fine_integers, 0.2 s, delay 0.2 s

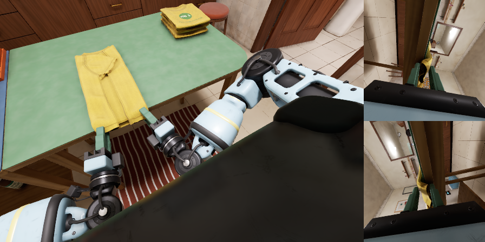R 488 -68 3, 98 20 -1, -1 0 -100, 28. L 487 64 3, 98 -21 0, 0 0 100, 24. Base. Head -30 58. Camera 199 -34 394, 46 -27 -85, -50 -87 0
48849,-6836,306,-13014,10679,-10555,2778,48699,6382,298,13043,10468,10549,2403,0,0,0,-5237,10113

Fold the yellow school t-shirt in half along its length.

48843,-6836,303,-13013,10682,-10556,1980,48697,6393,300,13055,10483,10558,1604,-2,-1,0,-5214,10112
